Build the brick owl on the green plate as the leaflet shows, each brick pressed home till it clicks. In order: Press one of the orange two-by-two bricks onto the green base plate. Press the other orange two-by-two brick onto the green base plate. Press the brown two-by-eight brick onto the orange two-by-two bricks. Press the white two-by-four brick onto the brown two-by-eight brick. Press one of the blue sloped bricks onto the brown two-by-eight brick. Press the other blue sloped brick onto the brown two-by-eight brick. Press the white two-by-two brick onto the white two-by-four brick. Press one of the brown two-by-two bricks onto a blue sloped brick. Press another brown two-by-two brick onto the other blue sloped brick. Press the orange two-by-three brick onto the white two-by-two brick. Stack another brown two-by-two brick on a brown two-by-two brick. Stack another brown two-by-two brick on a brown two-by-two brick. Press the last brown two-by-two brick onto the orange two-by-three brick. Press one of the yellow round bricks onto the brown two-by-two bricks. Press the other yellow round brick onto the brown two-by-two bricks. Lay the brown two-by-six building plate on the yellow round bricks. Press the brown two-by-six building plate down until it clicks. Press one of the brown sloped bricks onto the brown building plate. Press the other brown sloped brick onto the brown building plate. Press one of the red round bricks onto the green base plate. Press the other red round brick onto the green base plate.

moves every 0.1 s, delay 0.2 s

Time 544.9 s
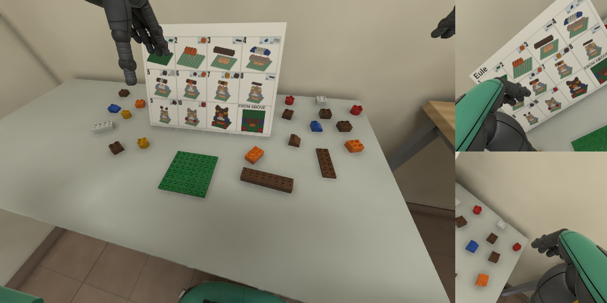C550 R586526321500600500517500599096t515488623i521606624m504606625r487607622l472604602e620526238 L463529328499600500482500402096t515512623i521394624m504394625r487393622l472396602e388521276 E511533

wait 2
Ri501500500r500489501l500498501
Ri502500500m501500500r500458494l502476507
Rm502500500r502437467l506446496
Rm502500500r503451448l507440468
Ri501500500r502479458l505464455
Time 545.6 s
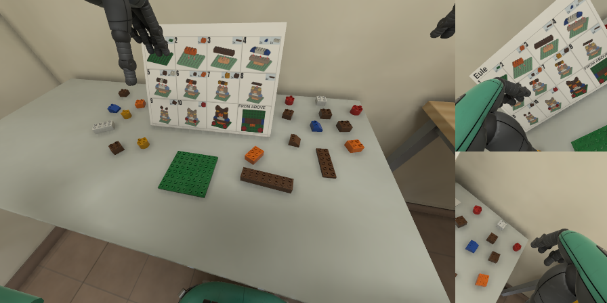C550 R586526321500600500517500599096t515488623i523605624m505606625r487575619l473587608e620526238 L463529328499600500482500402096t515512623i521394624m504394625r487393622l472396602e388521276 E511533

Rl501490466
Rl500501485
Ri500498501r500501495
R499502501501502504500t500506501i500491501m500494500l501501497
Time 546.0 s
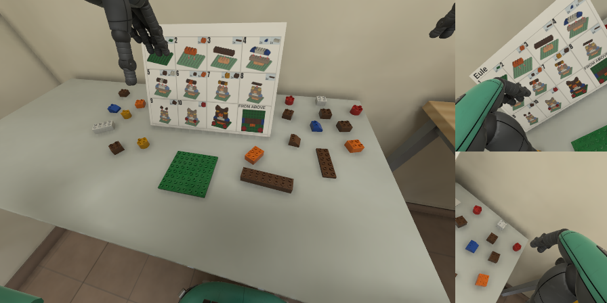C550 R586526321500600500517500599096t515488623i524605624m506606625r490539570l478538564e620526238 L463529328499600500482500402096t515512623i521394624m504394625r487393622l472396602e388521276 E511533

R498506502502504510500t500511501i500486501m500488500
R498510503503507517500t500512501i500488500m500488500l500500499
R497512503503510522500t500513500i500490500m500488500
R498513504502512525500t500512500i500496500m500488500 L500499499
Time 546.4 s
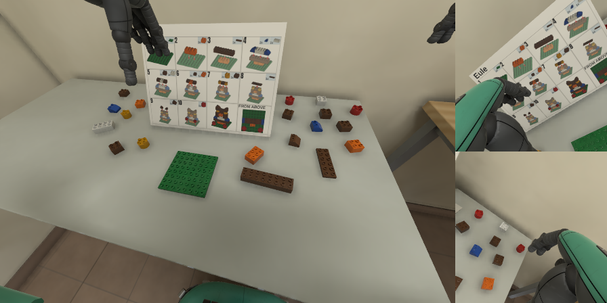C550 R585528322490599502521500598084t515496624i524593626m506597625r490540566l479539560e621527237 L463529328499600500482500402096t515512623i521394624m504394625r487393622l472396602e388521276 E511533

R498512504502514527500t500506500i500496500m500495500
R499511504501515528500t500505500i500496500m500495500
R500509503500515528500
R501508502499514527500t500510500i500497500m500495500r500500499l501500499
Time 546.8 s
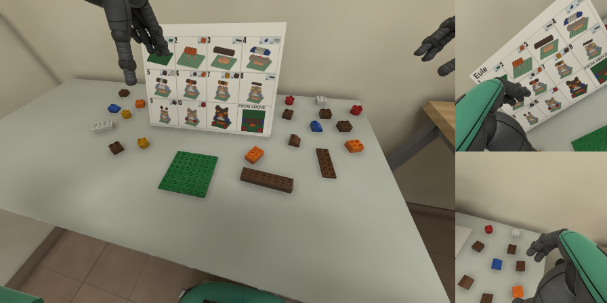C550 R583532324459591508536507593063t515508624i524587626m506586625r490540566l478539560e623531229 L463529328499600500482500402096t515512623i521394624m504394625r487393622l472396602e388521276 E511533

R502508502498514527500t500501500i500499500m500499500r500500501l501500500
R502507502497515528500r500500501
R501506501496515528500
R501505500495514528500
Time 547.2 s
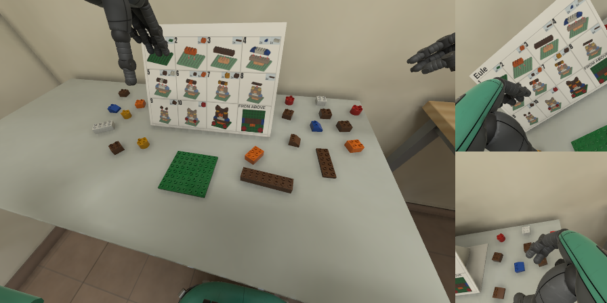C550 R582536326426564521549529582054t515514624i524583626m506582625r490540566l479539559e625533220 L463529328499600500482500402096t515512623i521394624m504394625r487393622l472396602e388521276 E511533

R501504499494513527500
R501504499493512527500
R500504499493512528500
R499504498493512528500
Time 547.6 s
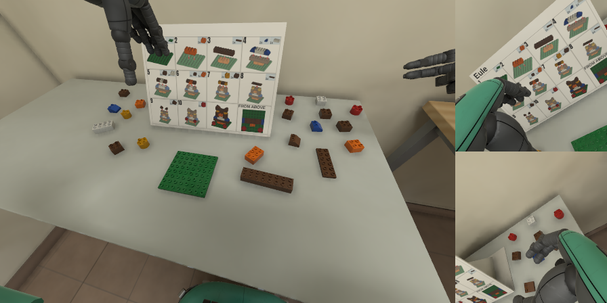C550 R582536326412533534547556568056t515511624i524583626m506583625r490540567l479539560e626533213 L463529328499600500482500402096t515512623i521394624m504394625r487393622l472396602e388521276 E511533

R498503497492512527500r500500499
R498502497491511527500
R497503497491511528500
R497503498491511528500
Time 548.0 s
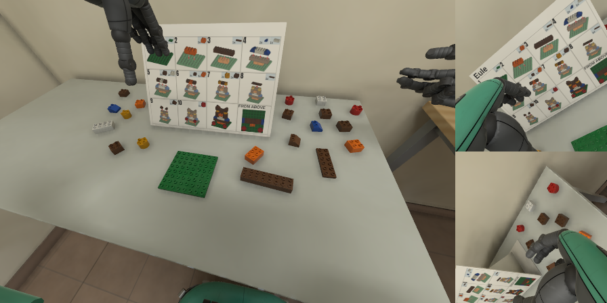C550 R581537326413501548530580553056t515511624i524583626m506583625r490540566l479539560e626531206 L463529328499600500482500402096t515512623i521394624m504394625r487393622l472396602e388521276 E511533

R497502498490510528500
R497502498490510528500
R497502498490510527500
R497503498490510527500
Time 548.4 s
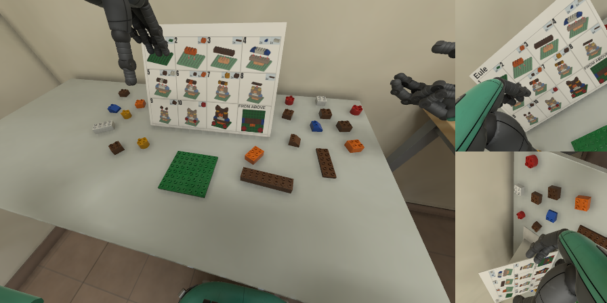C550 R581537326427475563500593537056t515511624i524583626m506583625r490540566l479539560e625529202 L463529328499600500482500402096t515512623i521394624m504394625r487393622l472396602e388521276 E511533

R498503499489510527500
R498504500489510527500
R499505500489510527500
R499506501489510527500
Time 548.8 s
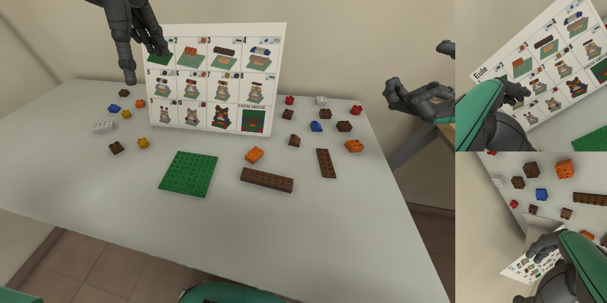C550 R581538326451462578467591524056t515511624i524583626m506583625r490540566l479539560e625527199 L463529328499600500482500402096t515512623i521394624m504394625r487393622l472396602e388521276 E511533

R500506502489510527500
R500508502488511527500
R501509502487511526500
R502511503487511526500
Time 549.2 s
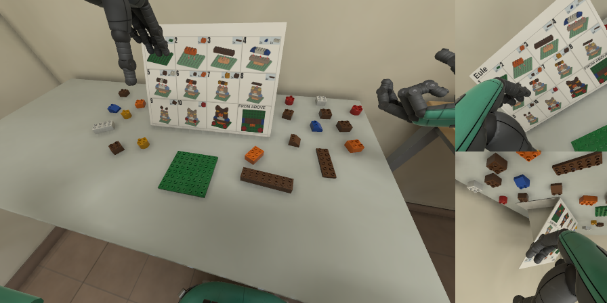C550 R582541327481462590436575518056t515511624i524583626m506583625r490540566l479539560e625527198 L463529328499600500482500402096t515512623i521394624m504394625r487393622l472396602e388521276 E511533

R502512504487511526500
R502514504487512526500
R502515504487513525500
R501516504486513524500
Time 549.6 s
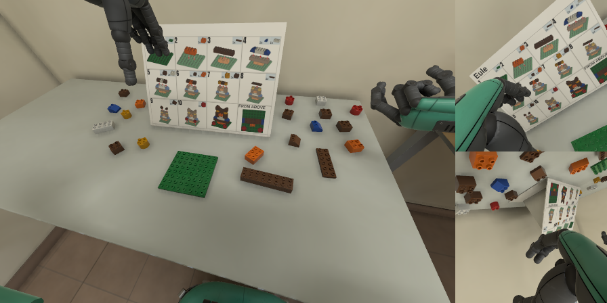C550 R584546329509479597415549518056t515511624i524583626m506583625r490540566l479539560e625528198 L463529328499600500482500402096t515512623i521394624m504394625r487393622l472396602e388521276 E511533

R502517504486513524500
R502518505486513524500
R502517505486514524500
R502518504485514524500
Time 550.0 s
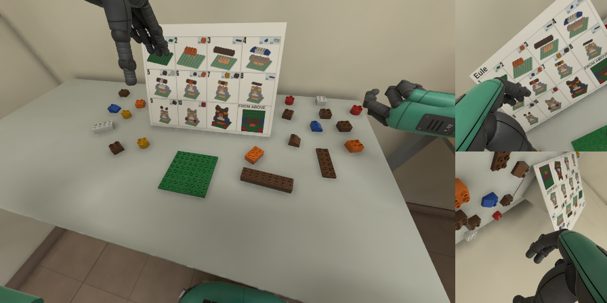C550 R586555331530507595406521528056t515511624i524583626m506583625r490540566l479539560e625531201 L463529328499600500482500402096t515512623i521394624m504394625r487393622l472396602e388521276 E511533

R502518504485514523500
R502517505485515523500
R502516504485516523500
R502515503486516522500
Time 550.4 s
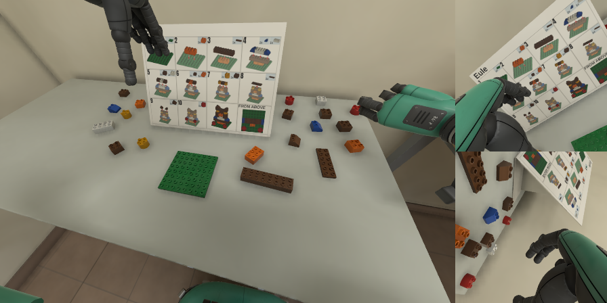C550 R587564332541540582411497546056t515511624i524583626m506583625r490540566l479539560e626533207 L463529328499600500482500402096t515512623i521394624m504394625r487393622l472396602e388521276 E511533

R502515503486517522500
R501514503485517522500
R501512503485517521500
R501511502485518520500
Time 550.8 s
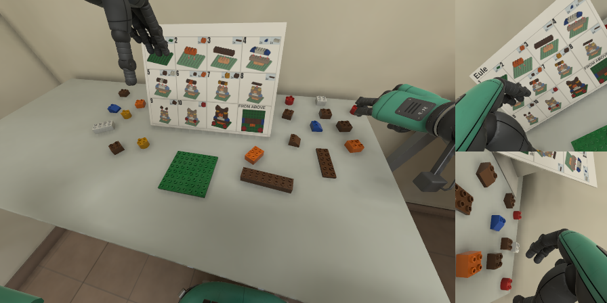C550 R588572333540570559429482569056t515511624i524583626m506583625r490540566l479539560e626536213 L463529328499600500482500402096t515512623i521394624m504394625r487393622l472396602e388521276 E511533

R500510501485518521500
R499508500485518520500
R498507499485517519500
R496506499486516517500
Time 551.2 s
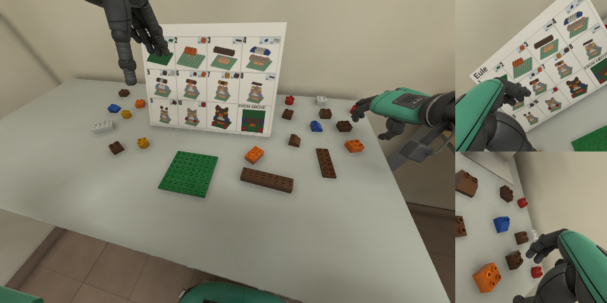C550 R587578333527591532456482588056t515511624i524583626m506583625r490540566l479539560e625538220 L463529328499600500482500402096t515512623i521394624m504394625r487393622l472396602e388521276 E511533

R496504498487514515500
R496503498489512513500
R496502498491510510500
R497501499494506507500
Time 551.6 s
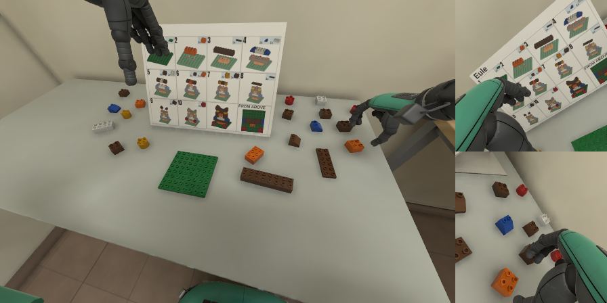C550 R585581331510599510478492597056t515511624i524583626m506583625r490540566l479539560e624540227 L463529328499600500482500402096t515512623i521394624m504394625r487393622l472396602e388521276 E511533

hold
hold
R501500499t500501500m500499500
R501507499500501500500t500505500i500495500m500495500
